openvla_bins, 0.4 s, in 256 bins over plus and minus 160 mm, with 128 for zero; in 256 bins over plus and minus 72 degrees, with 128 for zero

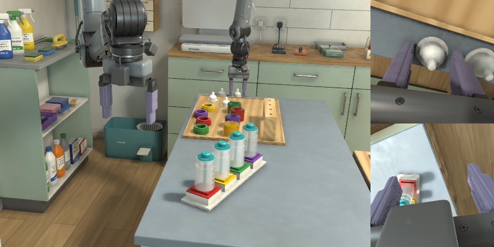R -124 -19 981, -2 94 35, -95 -13 29, 94. L 243 -145 2093, -2 94 34, -100 -3 3, 50. Base. Camera 605, 2 -94 -35

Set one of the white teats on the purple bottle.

128 128 128 128 128 128 255 128 132 129 128 128 128 67 128 128 128
